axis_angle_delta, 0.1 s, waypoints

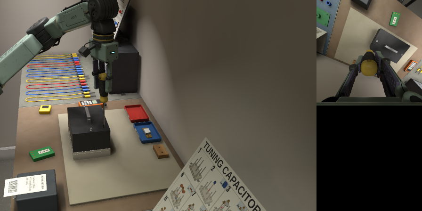R 651 -80 307, 2 1 -100, -46 89 0, 31. Base. Camera 473 -1078 750, 31 84 -45, 95 -31 7

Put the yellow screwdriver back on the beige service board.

position: 2.7 -8.1 -3.8; rotation: -0.18 0.41 -0.90 17.1; gripper: 2.2
base: 0.0 0.0 0.0
